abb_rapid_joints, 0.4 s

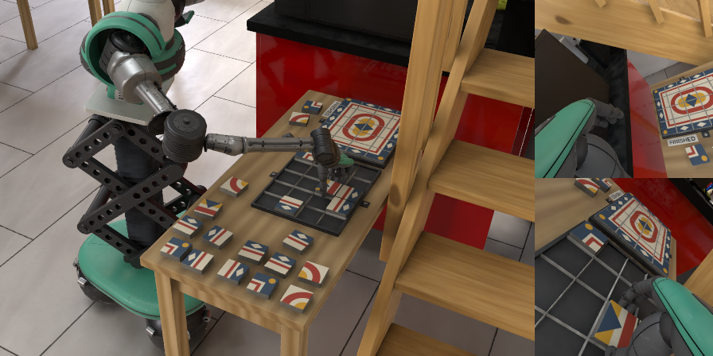R joints 73 47 -73 72 104 -59 -59, 588 -216 26, 1 -1 -100, 33 94 -1, 51, tips 15 13 124, 24 79 125, 6 79 126, -10 43 56, -22 42 51. L joints 84 61 -33 114 72 -107 39, 478 275 382, 0 0 -100, -100 0 0, 96, tips 15 12 123, 21 -106 124, 4 -106 125, -13 -107 122, -28 -104 102. Torso joints 211. Camera 624 -1619 1081, -12 79 -60, 99 15 1
T_ROB_R: MoveAbsJ [72.8,47.3,-72.7,71.7,104.5,-58.9,-58.5], vmax, fine, tool0;
T_ROB_R: g_MoveTo 50.9;
T_ROB_R: Set_thumb [14.8,13.0,124.4];
T_ROB_R: Set_index [23.8,78.9,125.4];
T_ROB_R: Set_middle [6.5,78.9,125.8];
T_ROB_R: Set_ring [-10.5,43.3,55.7];
T_ROB_R: Set_little [-22.1,41.9,51.0];
T_ROB_L: MoveAbsJ [84.5,60.8,-33.1,114.4,72.4,-106.7,39.1], vmax, fine, tool0;
T_ROB_L: g_MoveTo 96.0;
T_ROB_L: Set_thumb [15.1,12.0,123.1];
T_ROB_L: Set_index [21.1,-105.7,124.2];
T_ROB_L: Set_middle [4.0,-106.2,125.3];
T_ROB_L: Set_ring [-12.5,-106.9,121.5];
T_ROB_L: Set_little [-28.1,-104.4,102.2];
Set_torso [211.4];

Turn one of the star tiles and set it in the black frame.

T_ROB_R: MoveAbsJ [73.4,47.8,-72.4,72.6,104.3,-59.5,-57.7], vmax, fine, tool0;
T_ROB_R: g_MoveTo 56.0;
T_ROB_R: Set_thumb [14.6,10.0,124.5];
T_ROB_R: Set_index [24.0,81.2,125.6];
T_ROB_R: Set_middle [6.6,81.2,126.0];
T_ROB_R: Set_ring [-10.2,43.1,55.8];
T_ROB_R: Set_little [-21.5,41.2,51.3];
